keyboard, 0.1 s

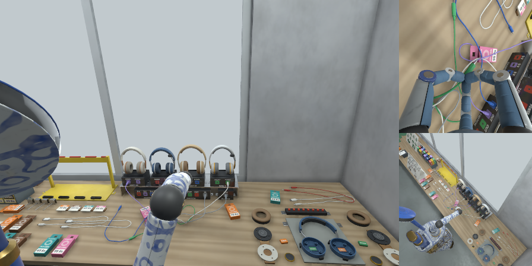R -216 700 841, -51 84 20, -6 -26 96, 1, tips 0 -10 132, 7 3 131, -6 5 133. Base. Camera 784, -1 33 94, 100 4 0

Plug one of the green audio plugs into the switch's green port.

> d10 f1 w9 e8 x1
